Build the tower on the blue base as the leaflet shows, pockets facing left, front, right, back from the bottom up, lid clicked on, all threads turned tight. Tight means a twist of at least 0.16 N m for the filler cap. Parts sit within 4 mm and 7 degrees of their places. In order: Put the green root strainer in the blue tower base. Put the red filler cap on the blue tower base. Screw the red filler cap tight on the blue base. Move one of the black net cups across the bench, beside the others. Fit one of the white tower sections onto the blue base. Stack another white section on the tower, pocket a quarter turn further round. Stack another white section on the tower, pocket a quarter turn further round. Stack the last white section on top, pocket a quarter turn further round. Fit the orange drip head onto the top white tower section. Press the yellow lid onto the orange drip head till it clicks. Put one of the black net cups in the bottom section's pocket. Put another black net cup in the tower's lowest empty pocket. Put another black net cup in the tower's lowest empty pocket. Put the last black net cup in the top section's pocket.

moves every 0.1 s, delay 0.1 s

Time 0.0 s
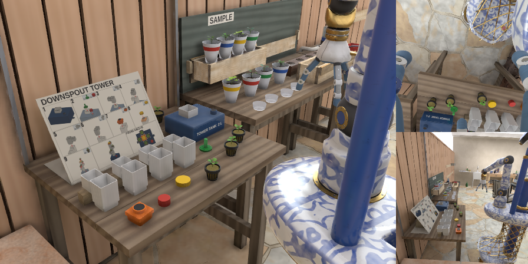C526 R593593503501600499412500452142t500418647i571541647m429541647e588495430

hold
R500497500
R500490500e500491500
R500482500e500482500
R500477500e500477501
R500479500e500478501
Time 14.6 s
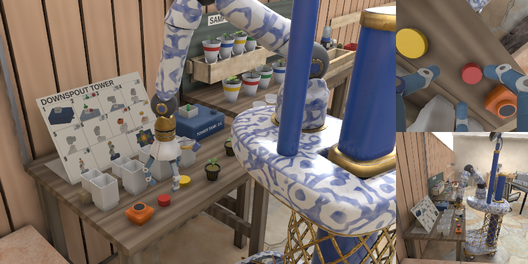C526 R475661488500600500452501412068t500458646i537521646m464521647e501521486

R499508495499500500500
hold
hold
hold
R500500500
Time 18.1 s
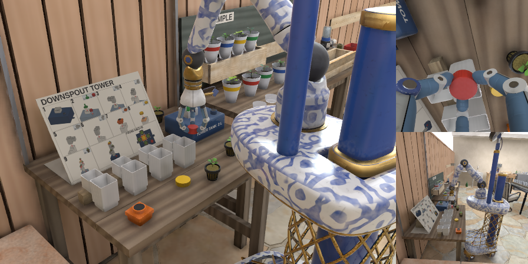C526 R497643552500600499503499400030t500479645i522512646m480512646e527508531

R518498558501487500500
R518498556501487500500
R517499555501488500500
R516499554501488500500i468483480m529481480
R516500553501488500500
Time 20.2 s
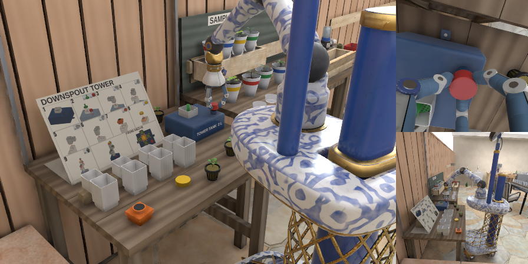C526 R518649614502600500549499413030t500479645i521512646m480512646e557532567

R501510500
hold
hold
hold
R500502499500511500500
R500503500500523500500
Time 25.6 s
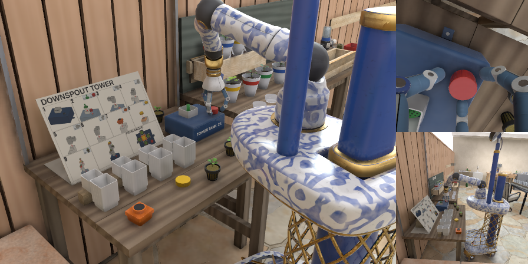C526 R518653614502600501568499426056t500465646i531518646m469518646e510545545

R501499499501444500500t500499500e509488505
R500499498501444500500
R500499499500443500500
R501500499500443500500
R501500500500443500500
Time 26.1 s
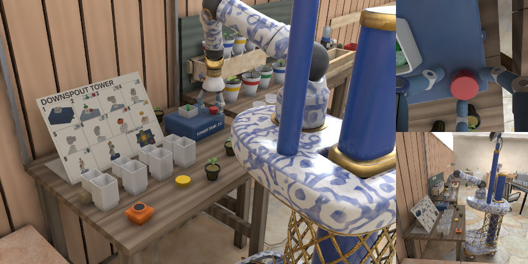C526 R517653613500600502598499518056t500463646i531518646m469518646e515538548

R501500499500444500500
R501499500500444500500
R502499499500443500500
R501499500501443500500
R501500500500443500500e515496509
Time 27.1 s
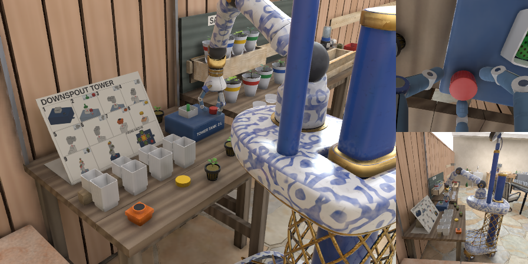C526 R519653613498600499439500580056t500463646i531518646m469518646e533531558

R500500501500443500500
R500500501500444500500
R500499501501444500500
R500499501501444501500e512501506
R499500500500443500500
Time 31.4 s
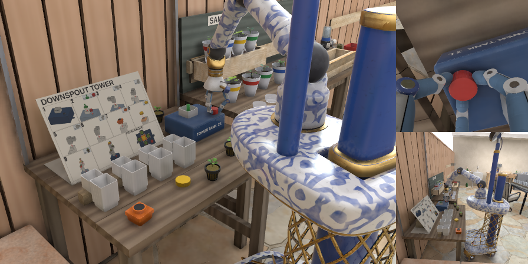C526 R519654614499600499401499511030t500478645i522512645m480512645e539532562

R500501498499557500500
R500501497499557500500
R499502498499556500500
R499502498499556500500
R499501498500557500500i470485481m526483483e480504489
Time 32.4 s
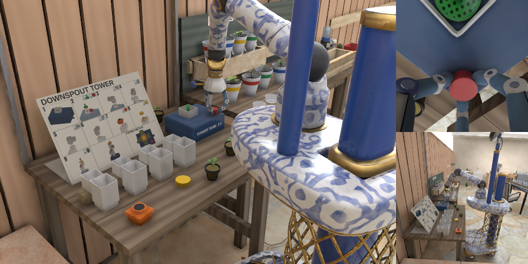C526 R518654613499600502554499584030t500478645i522512645m480512645e522535553

R498502500500557500500
R499502500500556501500e483513490
R499502500500556501500
R499502501499557500500
R499502501499557500500
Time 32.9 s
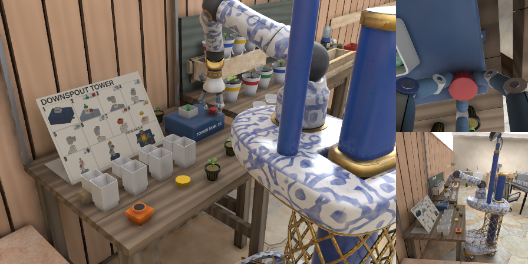C526 R518654613500600502600500497030t500478645i521512645m480512645e514541548

R500502501500556500500
R500502501500555500500
R500502501500551500500
R500502501500542500500i468487481m525482483e493513497
R501502501500531500500i466489481m523480484
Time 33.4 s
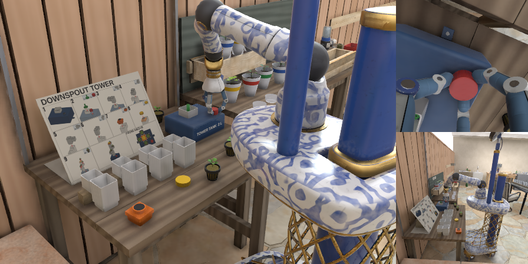C526 R518654614502600501553499415030t500478644i523510645m482514644e509547545

R501502501500517500500i465492481m521478484
hold
Ri464494480m519475484
R501501501499501500500
Rt501519490i463495480m518474484
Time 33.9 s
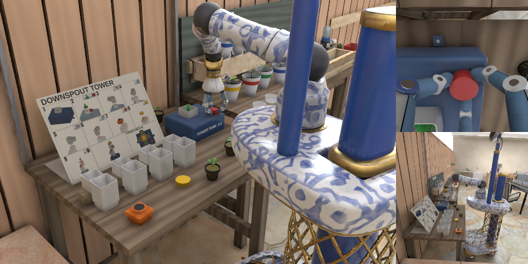C526 R517655614502600500528500404030t500479644i524508645m484516644e507549544

R501502500500501500500
Rt501519490i463496480m518472483
Rt501519490i462497479
R501501501t501515493i469495485m517479487
Rt500505498i490498497m506493497
R501500500t500499500i501500500m500500501
Rt500499500m499500500
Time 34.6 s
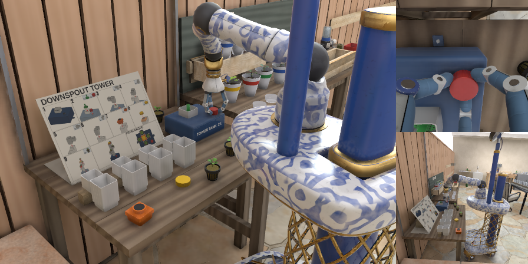C526 R517654614502600500528499404031t500478644i525508645m484517644e507549545

Rt500498500i501501500m498500500
Rt500498500i501502500
R501500500t500494500i504505500m493501500
R501497500t500486501i509509501m485504501
R500493500t500482501i512512501m479506501
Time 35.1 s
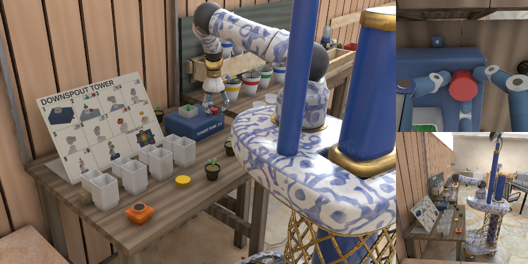C526 R518654614502600500527499404041t500472645i528511645m479518645e507549545

R500489500t500480501i515513501m480507501
R499484501t500480501i516512501m482508501
R495475504501498502500t500485501m487506501
R488468509502495504500i507505500m492504500
R475472519505491507500
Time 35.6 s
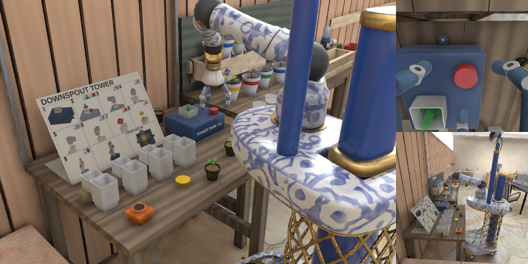C526 R516645615500600501529501404095t500444647i548527647m452528647e508544543

R464482529507487510500
R456494533509484512500e508506513
R452501532511482513500e506512513
R448506527513482513500
R446506521514483512500
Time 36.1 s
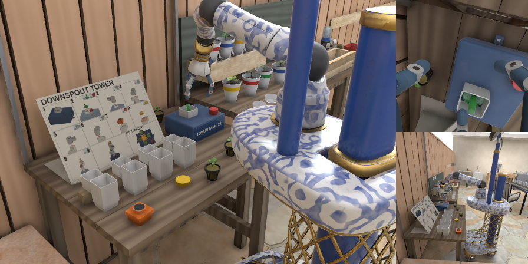C526 R496640630481597513551521416099t500442647i550529647m450529647e512544547

R444507513515483512500
R442507506516483512500
R443511500516485511500
R448516497515487509500
R458524497512490507500
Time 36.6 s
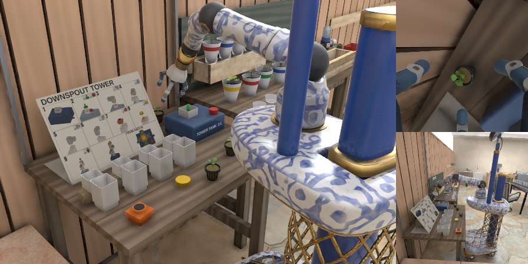C526 R466644636458586528565551443099t500442647i550529647m450529647e512550549

R470531498509493505500
R484529499
R494521499502499502500e499518502
R499511500
hold
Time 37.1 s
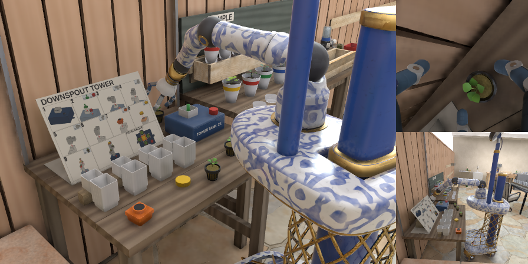C526 R455656636450580533566560455099t500442647i550529647m450529647e511561551

hold
hold
R500506499t500504500i498499500m502498500
R499513499t500510500i493496500m507495500
R499516499t500513500i490494500m510494500
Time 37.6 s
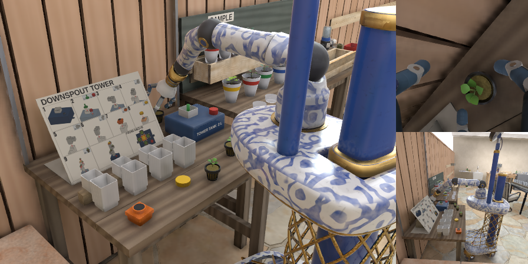C526 R455658636450580533566560455096t500444647i549528647m451529647e511562551

R499513499t500509500i490494500m511494500
R500509500t500507500i490494500m510494500
R500505500i495497500m505497500
Rt500505500i495497500m504497500
Rt500502500i499499500m501500500
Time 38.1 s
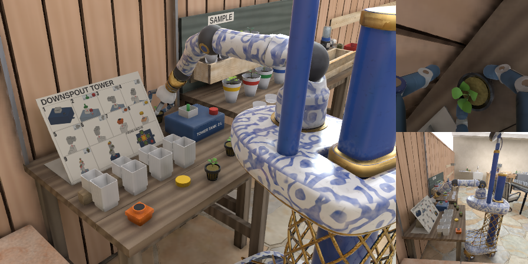C526 R454663636450580533566560455068t500457647i536521647m464521647e511567552

Rt500504499i494497499m505497499
Rt500503500i498499500m502499500
Rt500503499i497498499m503498499
Rt500505499i493496498m507497499
Rt500501500i499500500m502500500
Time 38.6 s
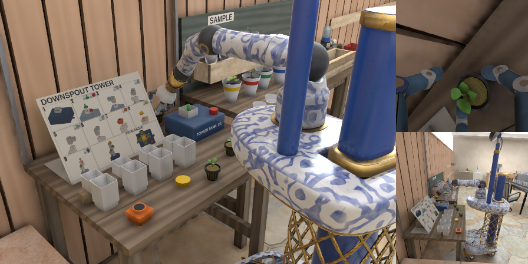C526 R454663636450580533566560455060t500462646i534519647m466519646e511567552

R500498500
R500492500t500498501
R501484500i498501500
R502469500m502500500
R504456499500499500500
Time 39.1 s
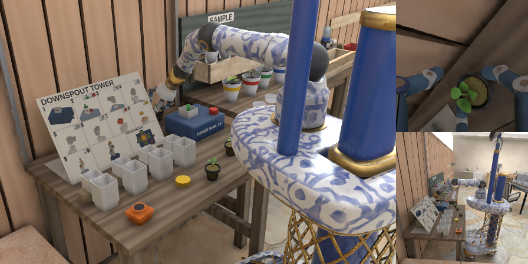C526 R455659636450580533566560455061t500463647i534519647m466519647e511564552

R511446497e500453489
R521444494500498499500i497499500m503499500e503449487
R534451492500497499500i497499499
R546462489500496499500
R556478487499495499500m503499500
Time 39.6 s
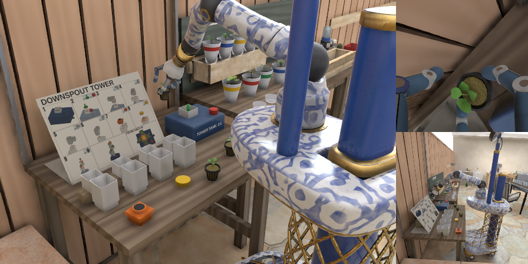C526 R465633633449580533568561458060t500462647i533519647m466519647e513540547

R560491486499495499500m504499500
R561502485499495499500e523478506
R562508484499495499500i497499500m504499499e521485508
R562511482499494499500e521489509
R561512480499494499500i496499500e522491510
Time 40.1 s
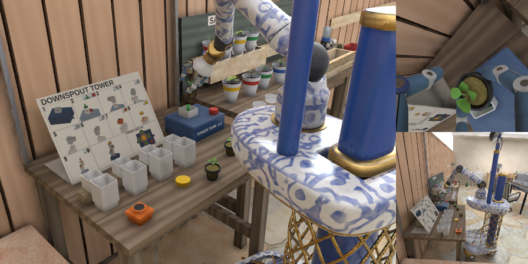C526 R495631624447580528571560463060t500462647i534519647m467519647e525524548

R560511477499494499500e522493511
R559511475499495500500e521494511
R558511472500495500500i495499499e521496511
R557511470500494499500m504500499e521498511
R555511468499494499500e522500512
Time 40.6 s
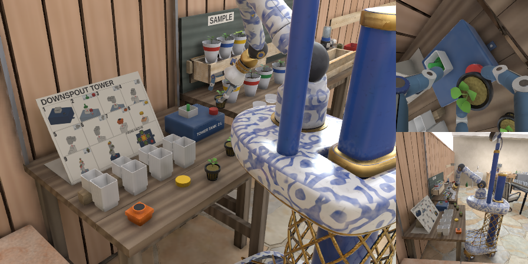C526 R525636610445580523574560470060t500462647i533519647m467519647e536520553

R553512466499495500500e522503513
R552513464499495500500i495499499e523506515
R550514464499494500500m505499499e523509517
R547516467500495500500e524514519
R544521469500495500500e524521521
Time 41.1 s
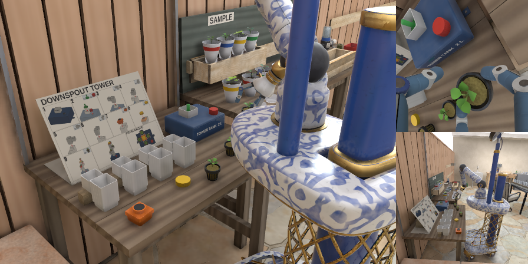C526 R551642591443580518577560477060t500462647i533519647m467519647e548522559

R537526474499496500500
R529529479499497500500
R517526488
R508520494
R502511498
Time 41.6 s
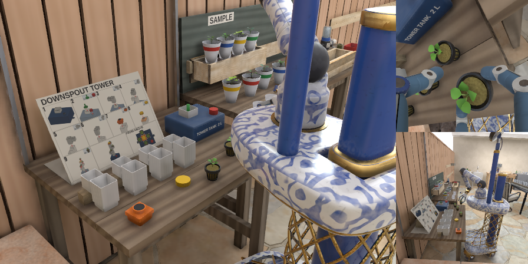C526 R565655580441580515577561481060t500462647i533519647m467519647e559534569

Ri494499499
hold
Rm506499499
hold
R500503501
R500507501499500499500
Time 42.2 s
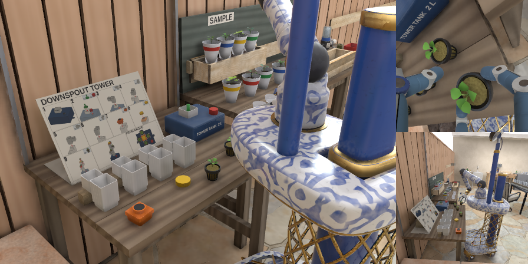C526 R565657580441580515577560481060t500462647i533519647m467519647e560537570

R501512501i494500498m506499498
R501515501498500499500
R501514501
R500510500m506499499
Ri494499499
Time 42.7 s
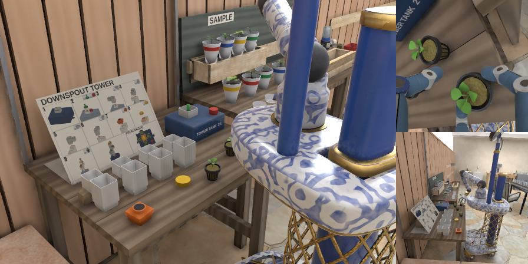C526 R566664580442581513578559479059t500462647i533519646m467518646e560542572

hold
Ri494501500m507501500
hold
Rt500497500i497503501m504503500
Rt500491500i503507501m498507500
R499500500t500486500i510511501m492511500
Rt500483500i517513500m484514500
R500499500i515508500m484509500
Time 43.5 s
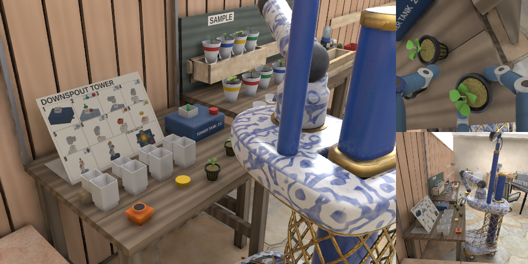C526 R565664580443581513578559479071t500454647i536524647m465523646e561543572

Ri509502499m490502500
hold
R500499500
hold
R500497500
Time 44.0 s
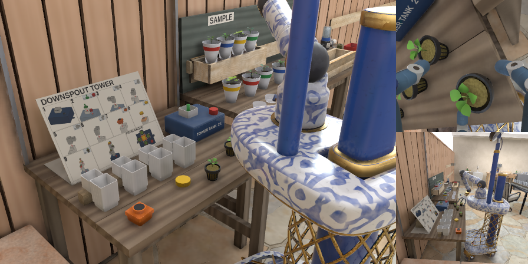C526 R565664580442581513578559479100t500442647i550530646m450530647e561543572

R500493500
R500488500
R498482499501499499500e493485493
R489472497505493497500e482473485
R478465496509485494500
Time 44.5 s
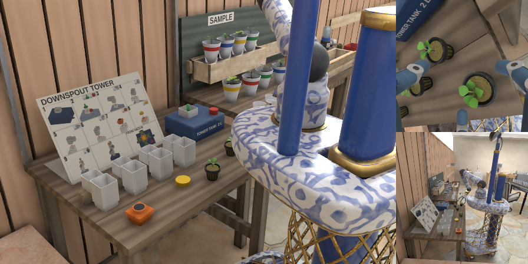C526 R565658580443581513579558481100t500442647i550530646m450529647e559538571

R465470493514475490500
R455479491517467487500
R449488490518463486500
R449494489517462487500e454482460
R450497487516462487500
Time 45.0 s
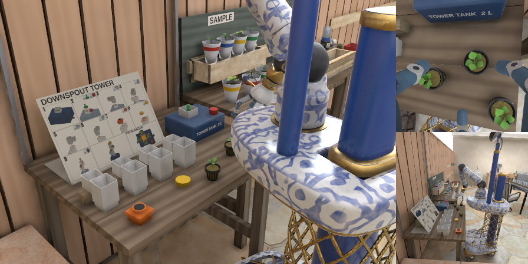C526 R544646577455589510584538539100t500442647i550530646m450529647e540520554

R451498485515462487500
R453498483514461487500
R455498480512460488500
R457498477510459488500
R458498474509459488500e478495458
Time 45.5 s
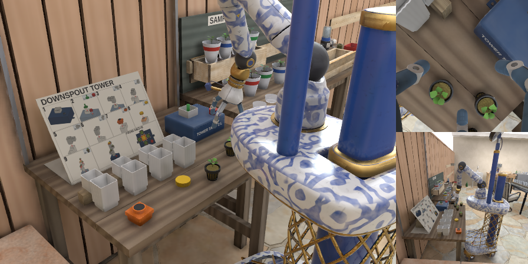C526 R520646569472596506540506592100t500442647i550530646m450529647e521514533

R460498470508459488500e480497457
R461499468506459489500e482500458
R462499467504459490500e484503460
R463501468503460490500e483507460
R466503469502463491500e483511464
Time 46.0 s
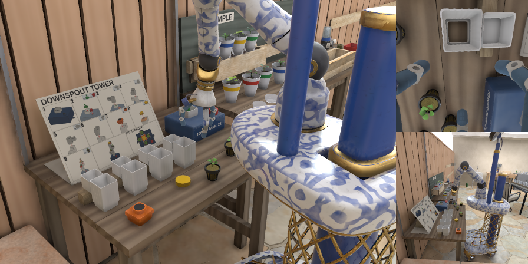C526 R499645554489599502466494594100t500442647i550530646m450529647e510513511

R471506472500467492500e484514470
R480509481499477494500e488514482
R488511489499487497500
R495508496500495499500
R499503499500498500500
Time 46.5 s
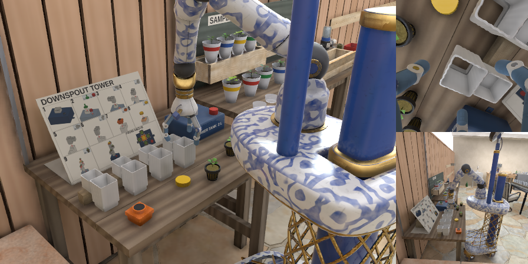C526 R488649543500600500429500571100t500442647i550530646m450529647e503519499

hold
hold
R500507500t500504500i497498500m502498500
R501515500500498500500t500509500i492495500m507495500
R501519501t500512500i489493500m510494500
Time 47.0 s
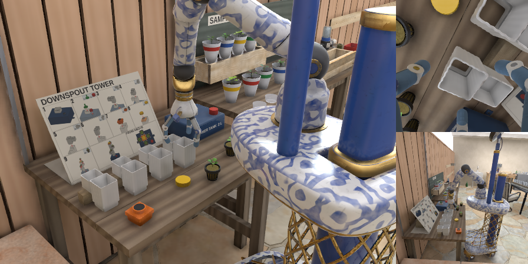C526 R488652543500600500429500570097t500444647i549529646m451529647e502520499

R500518501i489493500m511494500
R500512500t500505500i490494500m510494500
R500506500t500508500i490494500m510494500
Rt500512500i490494500m510494500
Rt500512500i501501500m500501500
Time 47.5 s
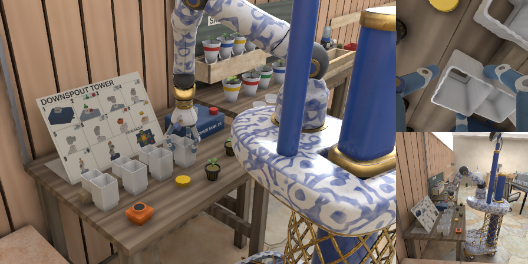C526 R488658544500600500428500569067t500458647i536520647m463520647e499525503

Rt500501499i495499499m505499499
Rt500508497i483491495m518491495
Rt500515494i471483489m529483489
Rt500520492i467483486m533482486
R500500500m532484487
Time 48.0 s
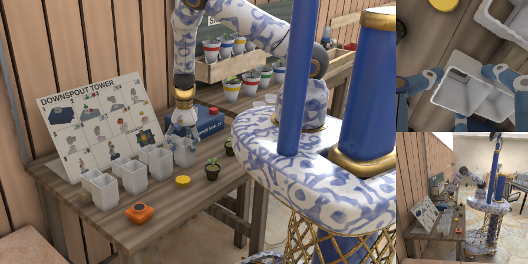C526 R488658543500600500428500569060t500464646i535517646m465518646e499525503

R500499500t500520493i468486487
R500493500m532485487
R500485501500499500500
R500473508500495500500e508485492
R500463517500489500500e512480495
